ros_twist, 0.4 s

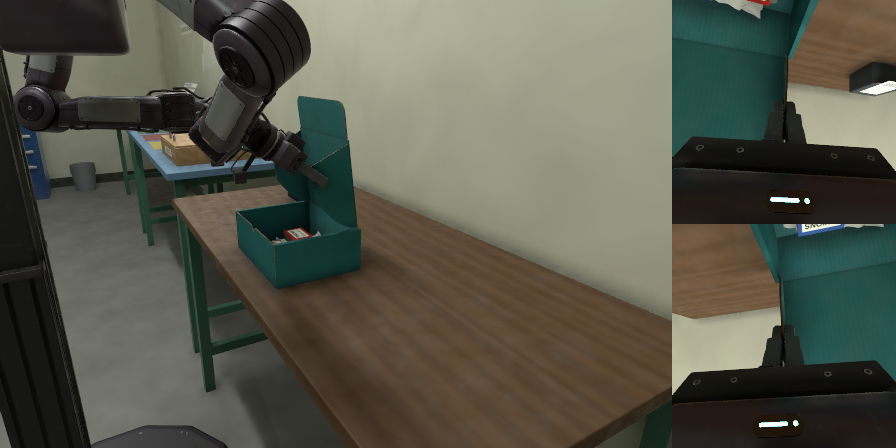R 461 -120 220, 79 -9 -61, 13 99 2, 3. L 465 107 220, 79 8 -61, -11 99 -1, 3. Base. Camera 32 -950 446, 46 82 -33, 87 -49 0

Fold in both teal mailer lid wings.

right_twist: {linear: {x: -0.037, y: 0.004, z: -0.032}, angular: {x: -0.01, y: -0.33, z: 0.04}}
right_gripper: {position: 0.005}
left_twist: {linear: {x: -0.036, y: 0.000, z: -0.029}, angular: {x: 0.00, y: -0.34, z: -0.03}}
left_gripper: {position: 0.005}
cmd_vel: {linear: {x: 0.000, y: 0.000}, angular: {z: 0.000}}
